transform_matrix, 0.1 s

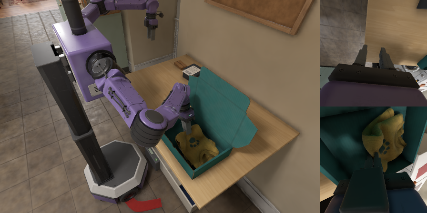R 338 -440 70, -1 -41 -91, -1 -91 41, 7. L 522 230 248, -10 -7 -99, -1 -100 7, 37. Base. Camera -69 -839 795, 37 60 -71, 85 -53 0
right matrix: 1.000 -0.010 -0.008 0.338 -0.012 -0.914 -0.406 -0.440 -0.003 0.406 -0.914 0.070; gripper: 0.007
left matrix: 0.995 -0.007 -0.104 0.522 -0.014 -0.998 -0.068 0.230 -0.103 0.069 -0.992 0.248; gripper: 0.037
base: 0.000 0.000 0.000

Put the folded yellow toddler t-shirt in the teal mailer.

right matrix: 1.000 -0.010 -0.008 0.338 -0.012 -0.933 -0.359 -0.426 -0.004 0.359 -0.933 0.058; gripper: 0.006
left matrix: 0.994 -0.007 -0.105 0.522 -0.014 -0.998 -0.069 0.230 -0.104 0.070 -0.992 0.248
